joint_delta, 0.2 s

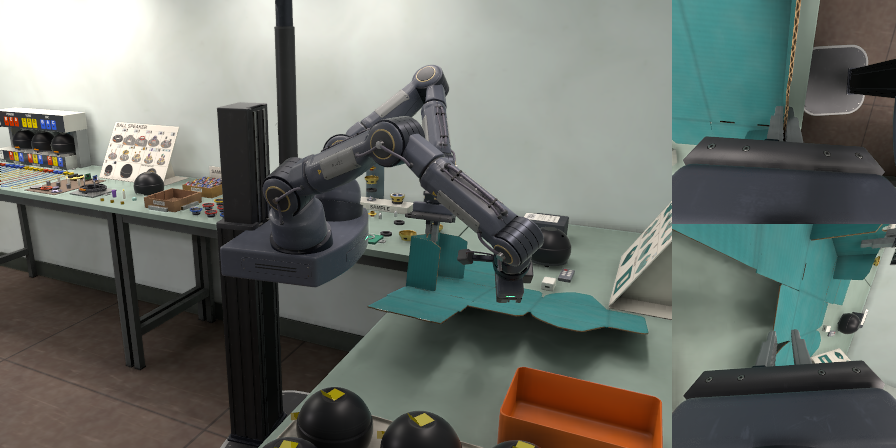R joints 14 59 -22 53 35 88 136, 570 -290 953, -10 67 -74, -15 72 67, 20. L joints 14 46 38 120 -56 38 -32, 364 44 915, -3 -26 -97, -99 14 0, 2. Torso joints 574. Base. Camera 600 -1501 1475, -30 91 -30, 95 31 -1

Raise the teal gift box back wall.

R514529497460522528579500 L506501503500503498494498
